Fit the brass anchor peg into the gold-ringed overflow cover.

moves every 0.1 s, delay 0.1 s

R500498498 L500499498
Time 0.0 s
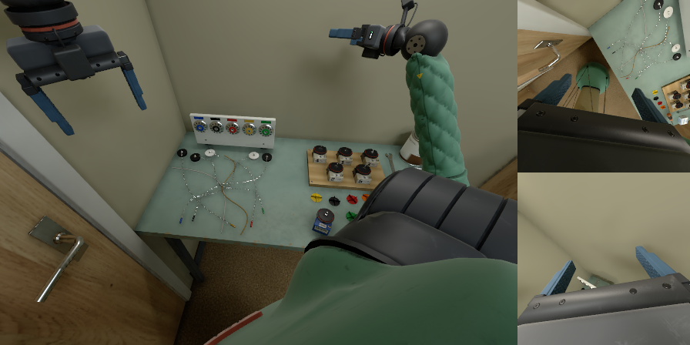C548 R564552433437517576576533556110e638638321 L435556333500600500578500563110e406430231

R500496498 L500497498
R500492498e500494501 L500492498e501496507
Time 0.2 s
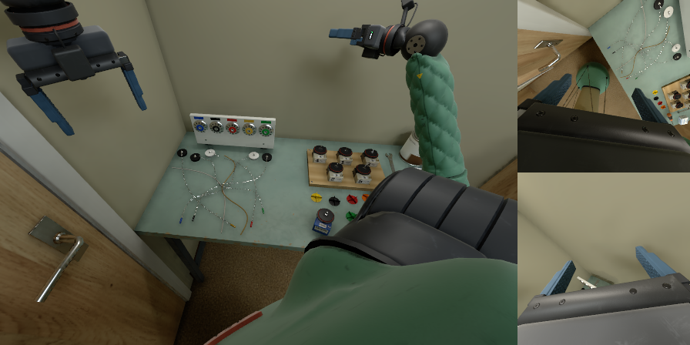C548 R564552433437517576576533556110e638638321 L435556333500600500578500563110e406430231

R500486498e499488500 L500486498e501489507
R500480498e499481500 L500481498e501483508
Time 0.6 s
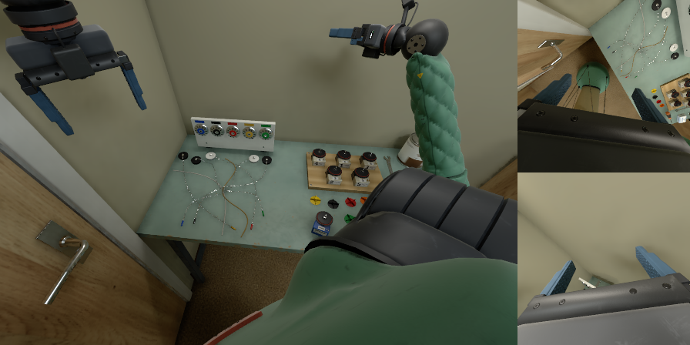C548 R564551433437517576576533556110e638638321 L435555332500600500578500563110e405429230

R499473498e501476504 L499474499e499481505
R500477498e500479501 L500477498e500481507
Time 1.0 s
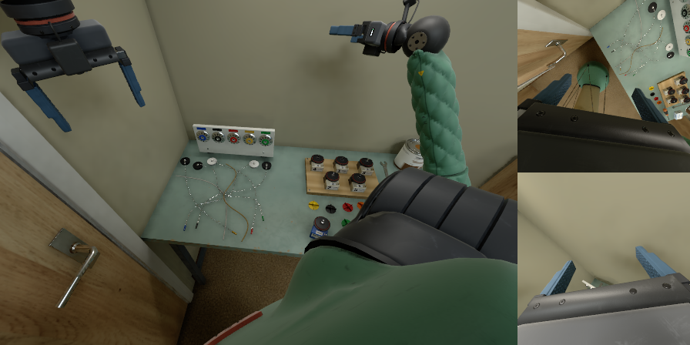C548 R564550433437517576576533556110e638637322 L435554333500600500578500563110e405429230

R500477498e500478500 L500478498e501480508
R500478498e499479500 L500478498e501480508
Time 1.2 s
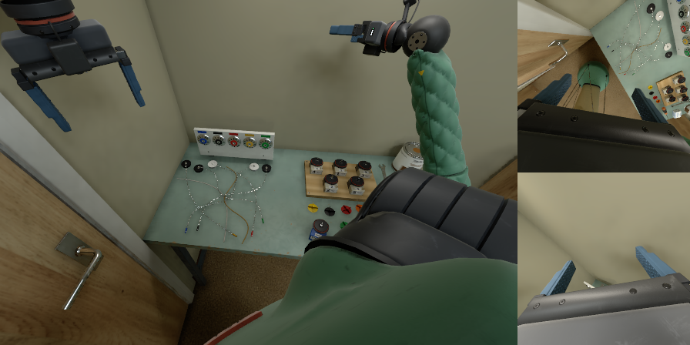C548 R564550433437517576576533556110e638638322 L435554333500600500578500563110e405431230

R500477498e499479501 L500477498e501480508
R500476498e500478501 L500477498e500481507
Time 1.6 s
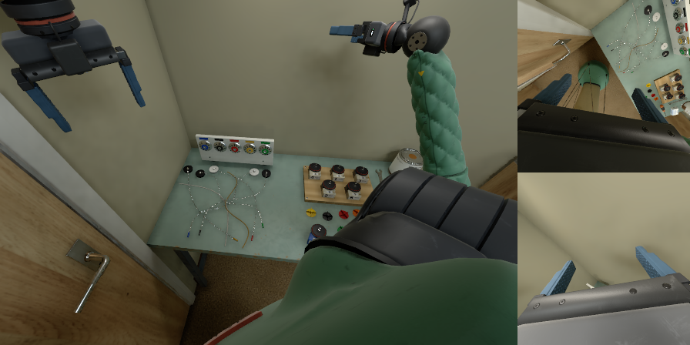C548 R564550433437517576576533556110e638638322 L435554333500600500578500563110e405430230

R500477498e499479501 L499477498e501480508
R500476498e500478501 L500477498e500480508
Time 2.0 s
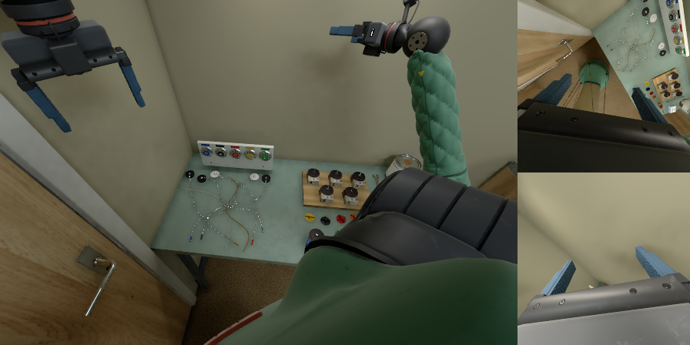C548 R564550433437517576576533556110e638637322 L435554332500600500578500563110e405429230

R500478498e499479500 L500479498e501480509
R500483498e498482496 L500484498e502481512
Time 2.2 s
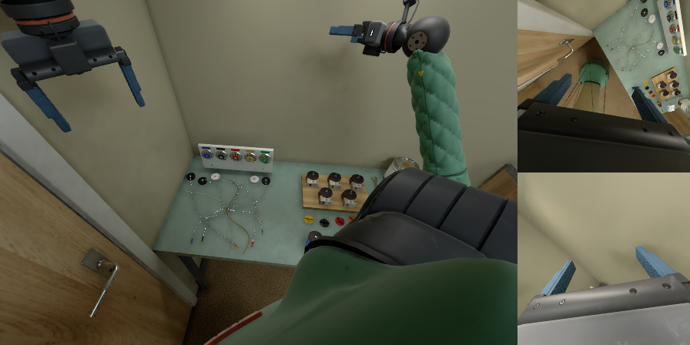C548 R564550433437517576576533556110e638638322 L435554333500600500578500563110e405431229

R500490498e499489497 L500490498e502489511
hold
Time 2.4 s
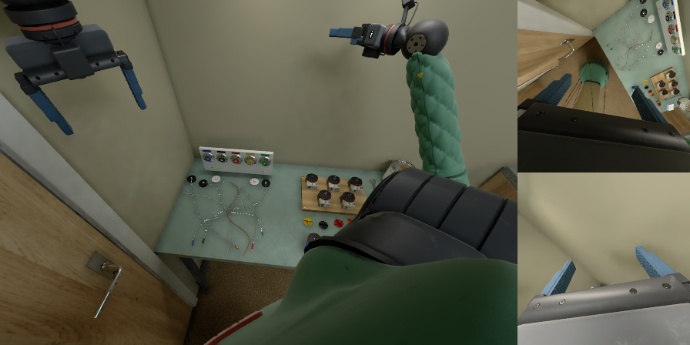C548 R564552433437517576576533556110e638639321 L435556333500600500578500563110e405431230

hold
hold
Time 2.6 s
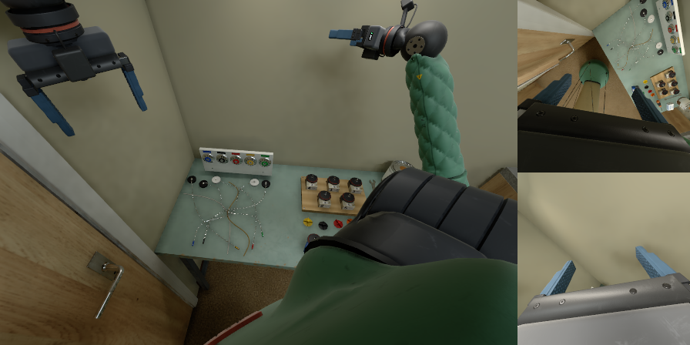C548 R564552433437517576576533556110e638638320 L435556333500600500578500563110e406430231

L499498498
hold
R498501496
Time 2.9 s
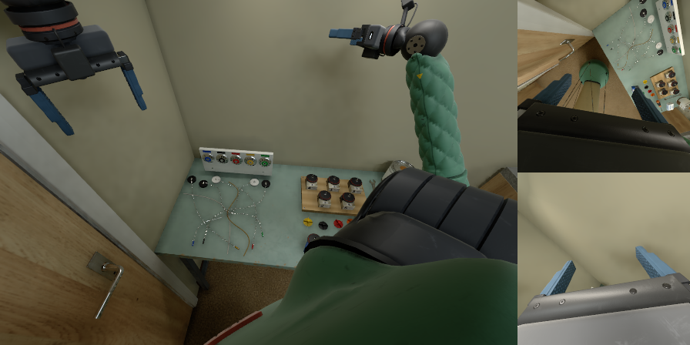C548 R564552433437517576576533556110e638638320 L435556332500600500578500563110e405430230

R494512494499499499500
R489526492497499497500
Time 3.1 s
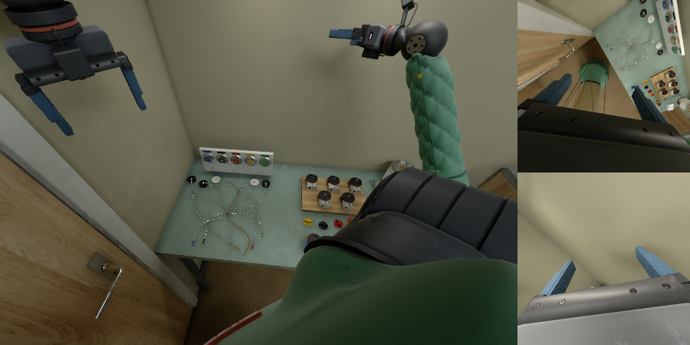C548 R564552433437517576576533556110e638638320 L435556332500600500578500563110e405430230

R483539488496498496500
R479547485496498495460
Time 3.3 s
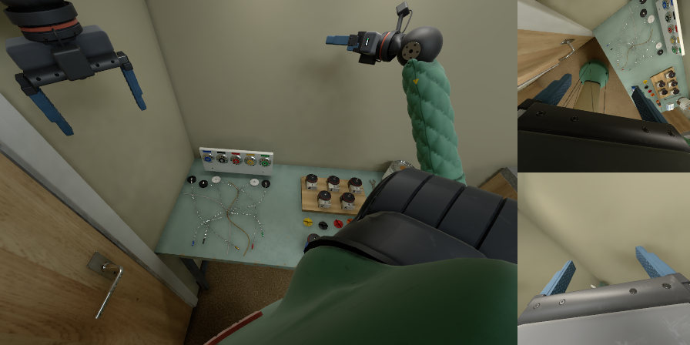C548 R562558432437520575576533556110e637640318 L435555332500600500578500563110e405430230

R477551483495497495460e498513474
R477551481494497495460e500510473
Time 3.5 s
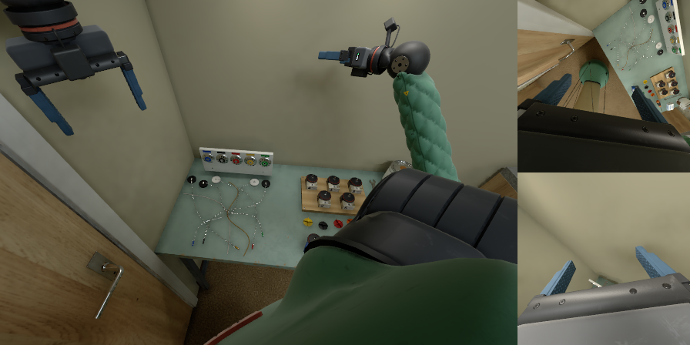C548 R557568429437524573577532556110e636644312 L435555332500600500578500563110e405430230

R478550479494497495462e499510474
R478550478495497495500e498511475
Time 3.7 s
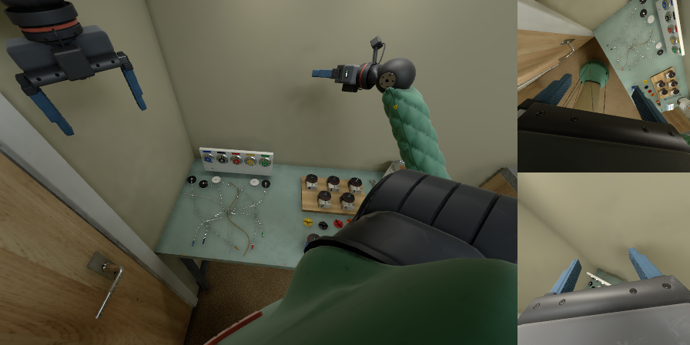C548 R552579426436529571577531556076e636646306 L435556333500600500578500563110e406430231

R477549477495497495500e498510476
R477550475494497495500e498508475
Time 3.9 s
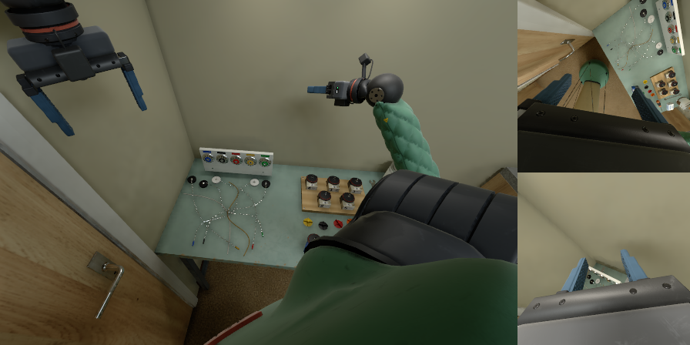C548 R547593421436535568577530557060e636650297 L435556333500600500578500563110e406430231

R477548473494497495500e498507476
R477547472495497495500e498507476
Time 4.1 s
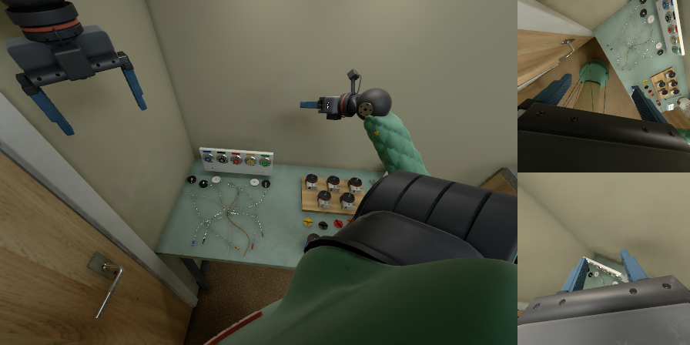C548 R543601417436539566577530557060e635651294 L435556333500600500578500563110e406430231

R478546470495497495500e498506477
R478544469494496496500
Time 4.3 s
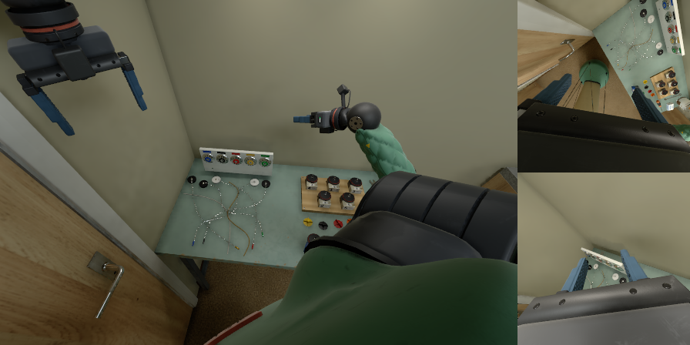C548 R538612411436544563577530557060e635653288 L435556333500600500578500563110e406430231

R478544468494496496500
R478544467495496496500
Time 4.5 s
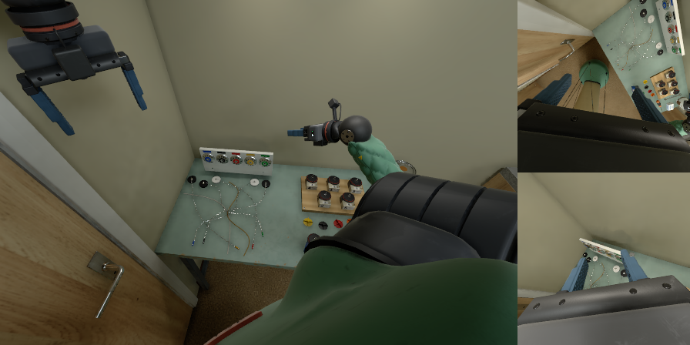C548 R532624404436549558576530558060e634655280 L435556333500600500578500563110e406430231

R478544464495496495500
R478541464494496495500e498504479
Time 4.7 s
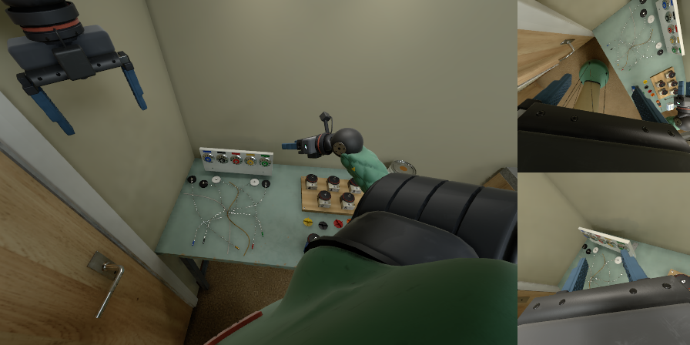C548 R529632399436553556575530559060e633656277 L435556333500600500578500563110e406430231

R478541463494497496500e496503480
R478540462494497496500
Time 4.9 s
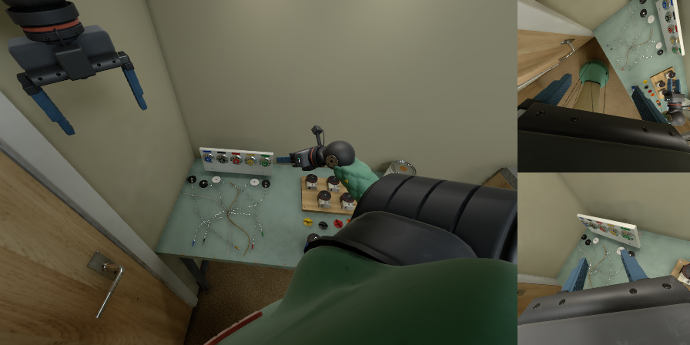C548 R524641391436557552575529560060e632657272 L435556333500600500578500563110e406430231

R478540460494496496500
R479538459495495496500
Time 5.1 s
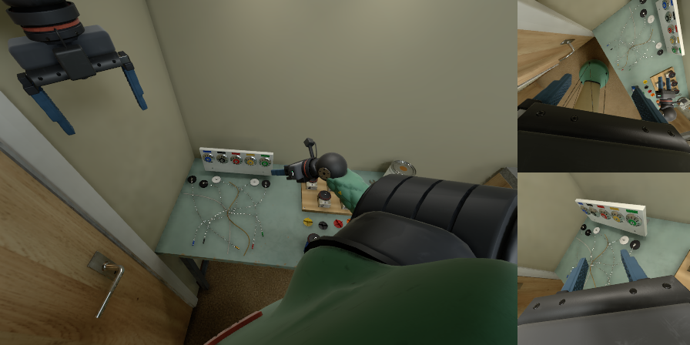C548 R519650384437561548575530560060e631657266 L435556333500600500578500563110e406430232

R479537459495496496500
R479538458494496496500
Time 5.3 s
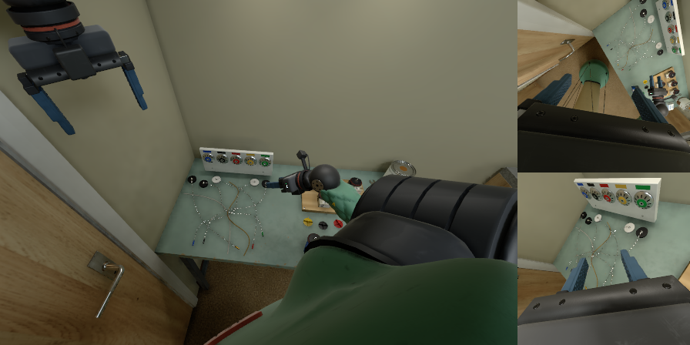C548 R515658376437564544573530561060e630658261 L435556333500600500578500563110e406430232

R478537456494496496500
R479536456494496496500
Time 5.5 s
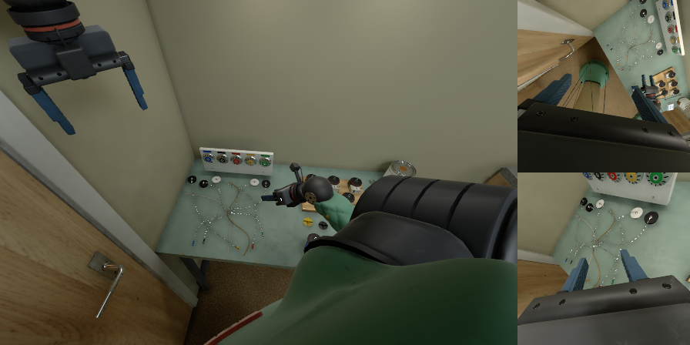C548 R511666367438568540573530562060e627659255 L435556333500600500578500563110e406430232

R480534456494496497500e493501480
R480533456494496497500
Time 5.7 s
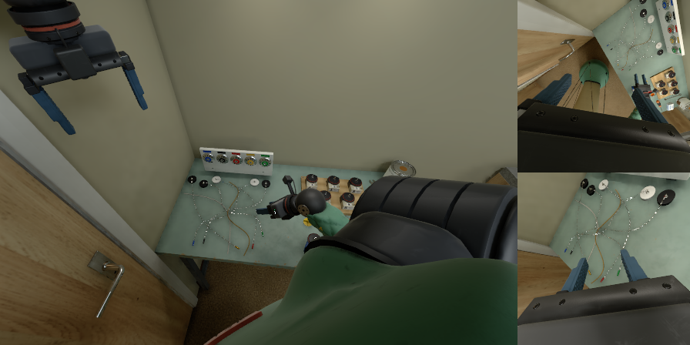C548 R506674358439571535572530563060e625660250 L435556333500600500578500563110e406430232

R480532455495495497500
R482530458495496497500
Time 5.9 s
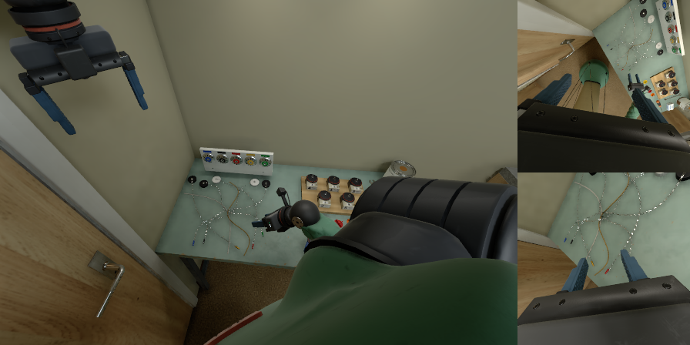C548 R502682349440574530571531563060e624660245 L435556333500600500578500563110e406430232

R485526463495496497500
R487520469496497498500
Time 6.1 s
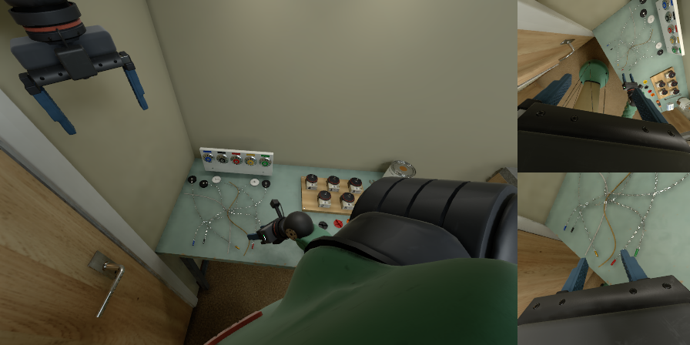C548 R497690339441577525569532564060e621660238 L435556333500600500578500563110e406430233

R490514477497498498500
R494509485
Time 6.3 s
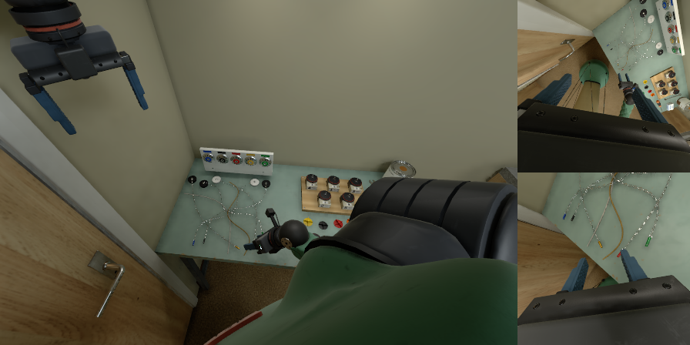C548 R495693334441578522569533565060e620660237 L435556334500600500578500563110e406430233

R497504492499499500500
hold
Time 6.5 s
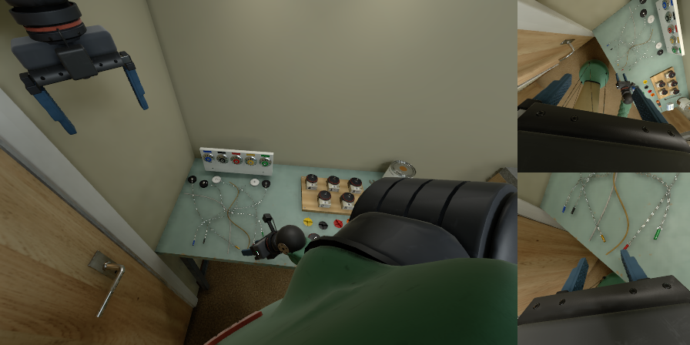C548 R494696331442579521568533565060e619660235 L435556334500600500578500563110e407430233

hold
hold
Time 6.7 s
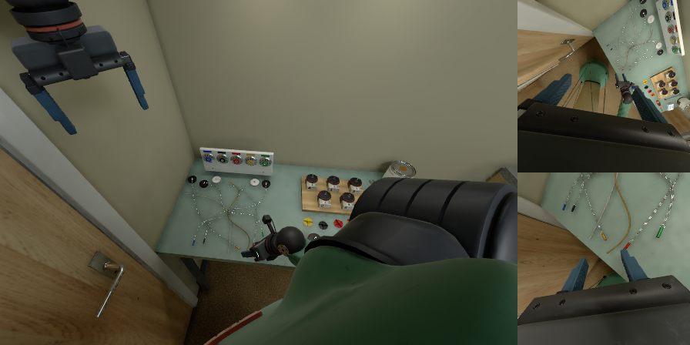C548 R494696330442579520568534565060e619660235 L435556334500600500578500563110e407430233

hold
hold
R499497498
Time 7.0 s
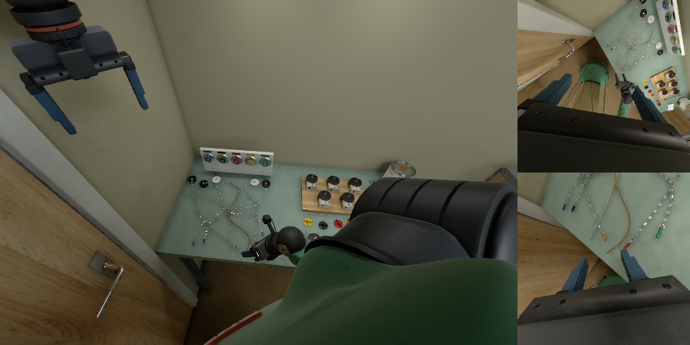C548 R494696330442579520568534565060e619660235 L435556334500600500578500563110e406430233

hold
R500498498
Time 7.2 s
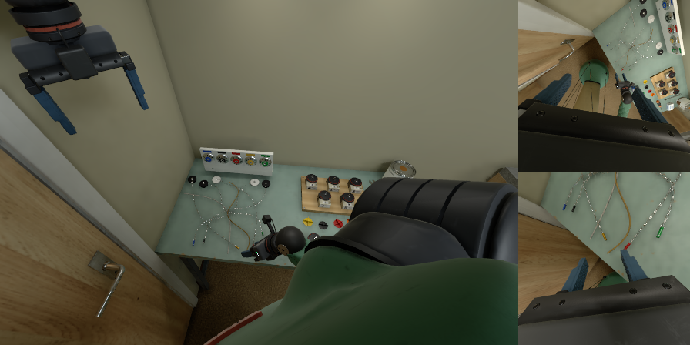C548 R493696330442579520568534565060e619660235 L435556334500600500578500563110e406430233

hold
hold
R494502502500497494460
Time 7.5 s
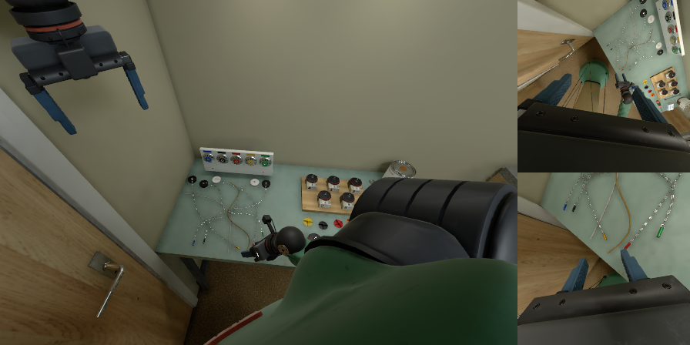C548 R494696330442579520568534565060e619660235 L435556334500600500578500563110e406430233

R488506506500494488500
R481509510499491481500
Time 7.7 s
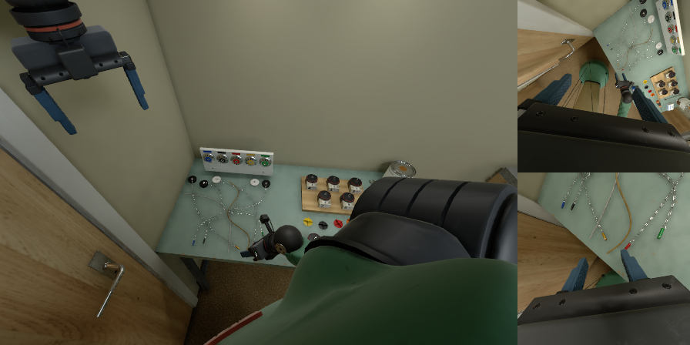C548 R492697331446582519568530567049e618661237 L435556334500600500578500563110e406430233

R479512512499489477500
R477513514498488476500e464529579
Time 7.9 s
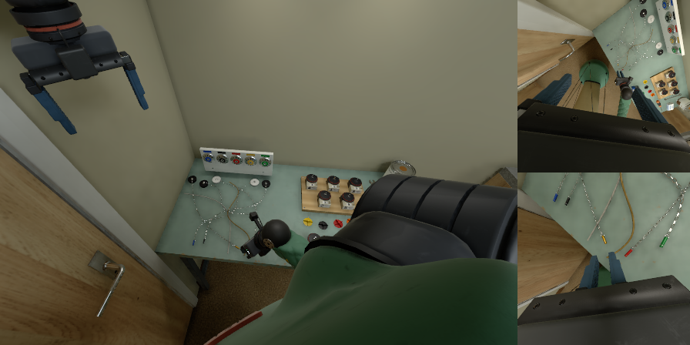C548 R488699333456589515567521571020e613667247 L435556334500600500578500563110e406430233

R478513513497488476500e470520589
R483511510496489479500e477510588
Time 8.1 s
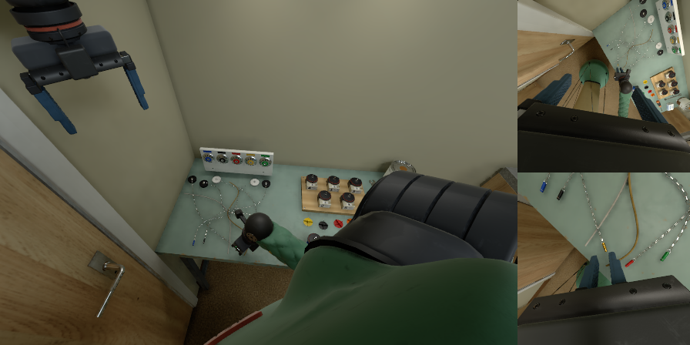C548 R483702336471595510563511577020e606673262 L435556334500600500578500563110e407430233

R487510508496490482500e480504579
R491508505497492487500e483501558
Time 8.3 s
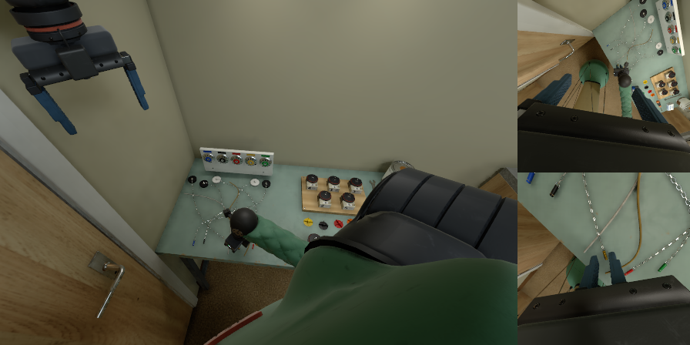C548 R480705338485599506558504581020e602676279 L436556333500600500578500563110e407430232

R493505503498494491500e486499541
R497502500e492499521
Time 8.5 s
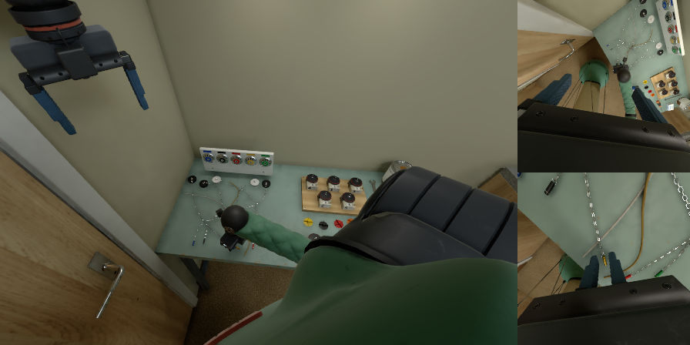C548 R478707339494600504554500584020e598676292 L436556333500600500578500563110e407429231

hold
R500499499500500500500
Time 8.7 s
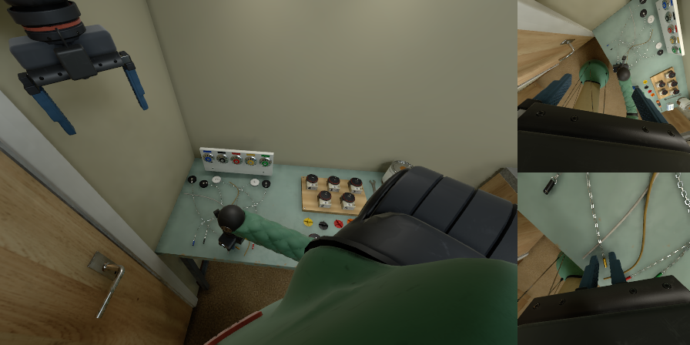C548 R478707339496600503552500585020e597675296 L436556333500600500578500563110e407429231

hold
hold
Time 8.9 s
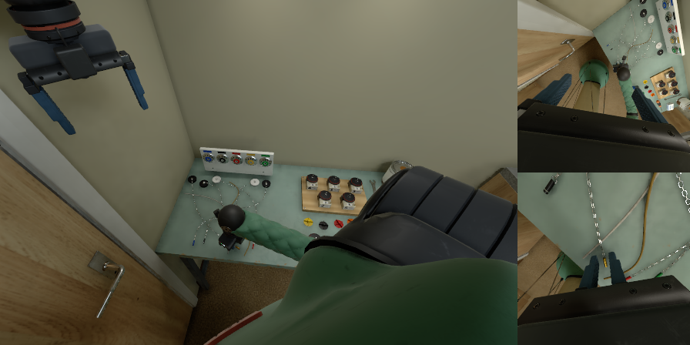C548 R478707340496600503552500585020e597675297 L436555333500600500578500563110e407429231

R500499499
hold
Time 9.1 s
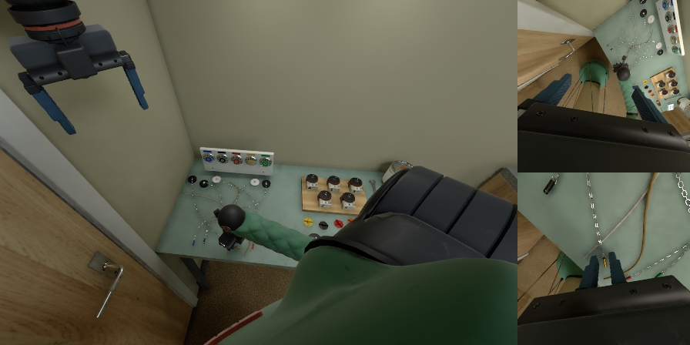C548 R478707340496600503552500585020e597675297 L436555333500600500578500563110e407430232

R500499499
hold
hold
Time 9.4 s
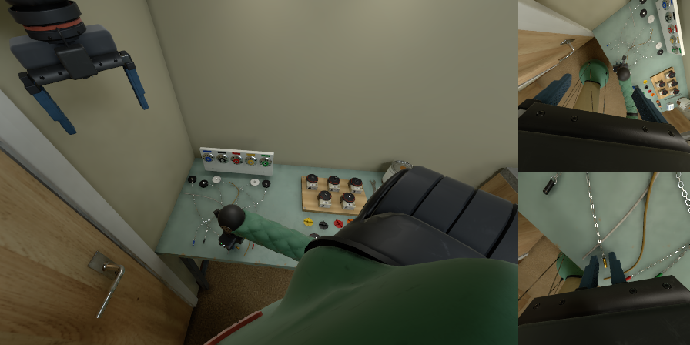C548 R478707340496600503552500585020e597675297 L436555333500600500578500563110e407429231

R500502498500500500493e500498506
R501506497500501500500e503496511
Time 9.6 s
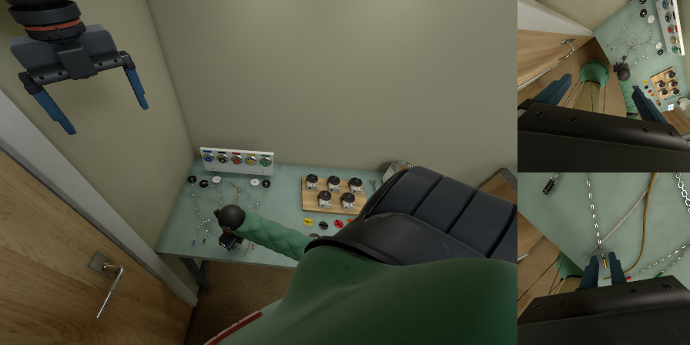C548 R478707340496600503552500585020e597675297 L436555333500600500578500563110e407429231

R501507498e505495513
R501506498e504495514
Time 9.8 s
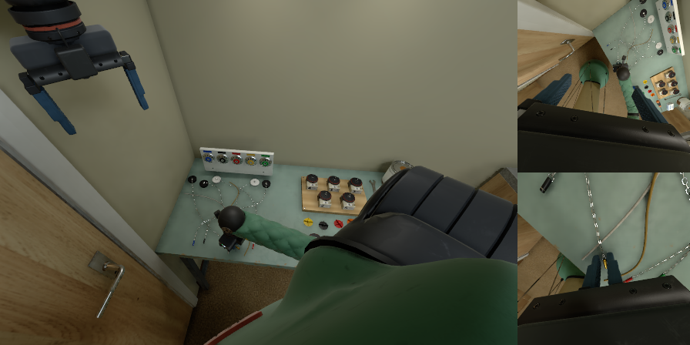C548 R478709339496600503553500585013e598674299 L436555333500600500578500563110e407429232

R500504499e503494515
R500503498e502495514
